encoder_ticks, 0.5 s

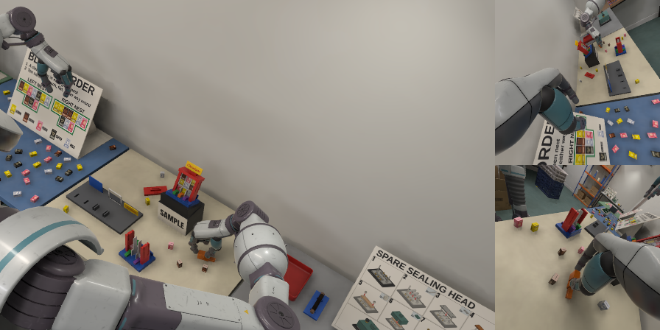R joints 65 48 -73 87 108 -66 -83, 603 -186 34, -2 7 -100, -29 96 8, 9, tips 21 37 153, 23 78 155, 9 55 79. L joints 74 72 -56 82 113 -78 -64, 655 521 313, 2 1 -100, -36 93 0, 23, tips 21 -28 153, 23 -88 155, 9 -54 93. Torso joints 547. Base. Camera -224 -643 1274, 69 30 -66, 53 -83 17
2785,2597,1213,3041,3281,1298,1109,9,21,37,153,23,78,155,9,55,79,2891,2865,1410,2986,3331,1163,1324,23,21,-28,153,23,-88,155,9,-54,93,547,0,0,2048

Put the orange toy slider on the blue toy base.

2788,2601,1215,3049,3282,1294,1115,21,21,29,153,22,87,155,9,54,88,2793,2964,1385,3323,3127,1463,1724,23,22,-28,153,22,-88,154,9,-54,93,547,0,0,2048
